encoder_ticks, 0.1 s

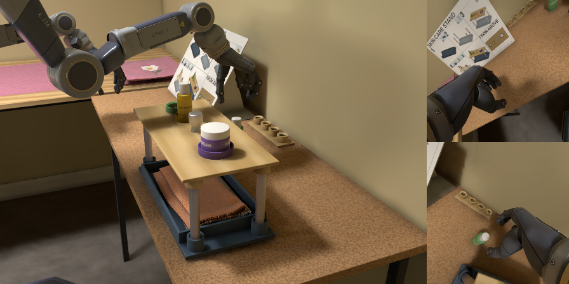R joints -7 35 -7 67 -5 -66 16, 632 -105 167, 0 1 -100, 100 -1 0, 66, tips 15 6 125, 23 87 126, 7 87 125, -10 40 66, -21 39 60. L joints 10 -19 9 114 16 -60 -22, 362 261 111, 0 0 -100, -100 1 0, 34, tips 15 -22 125, 21 -71 125, 4 -72 125, -13 -72 122, -28 -74 109. Torso joints 711. Base. Camera 182 -1071 521, 34 85 -41, 93 -37 -1
1963,2450,1968,2806,1991,1297,2226,66,15,6,125,23,87,126,7,87,125,-10,40,66,-21,39,60,2166,1827,2145,3344,2230,1367,1800,34,15,-22,125,21,-71,125,4,-72,125,-13,-72,122,-28,-74,109,711,0,0,2048

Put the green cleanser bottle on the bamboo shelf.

1960,2443,1967,2756,1984,1357,2239,66,15,6,125,23,87,125,7,87,125,-10,40,66,-21,39,59,2166,1827,2145,3343,2230,1367,1800,34,15,-22,125,21,-71,126,4,-72,126,-13,-72,122,-28,-74,109,711,0,0,2048
